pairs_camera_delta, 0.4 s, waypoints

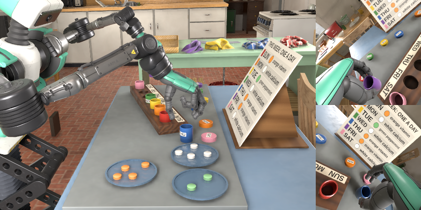R 71 25 968, 4 94 34, 99 -9 12, 47, tips 15 16 124, 24 78 125, 6 78 125, -10 41 66, -22 40 59. L -19 -149 1379, 3 94 34, -99 -1 12, 28, tips 15 -26 124, 24 -70 125, 6 -69 125, -9 -40 59, -21 -39 54. Base. Camera 434, -3 -94 -33

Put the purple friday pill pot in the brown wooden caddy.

R: position x=+6 y=+15 z=-11 rotation rx=-0.5 ry=+0.4 rz=+0.2 grip=+1 thumb thumb_x=+0 thumb_y=-1 thumb_z=+0 index index_x=+0 index_y=+0 index_z=+0 middle middle_x=+0 middle_y=+0 middle_z=+0 ring ring_x=+0 ring_y=+0 ring_z=+0 little little_x=+0 little_y=+0 little_z=+0 | L: position x=-35 y=+40 z=-68 rotation rx=-0.2 ry=-0.1 rz=+0.2 grip=-15 thumb thumb_x=+1 thumb_y=-19 thumb_z=-5 index index_x=-2 index_y=+8 index_z=-2 middle middle_x=-1 middle_y=+10 middle_z=-4 ring ring_x=+0 ring_y=-1 ring_z=-2 little little_x=+0 little_y=+0 little_z=-2 | base forward=+0 left=+0 turn_left=+0.0
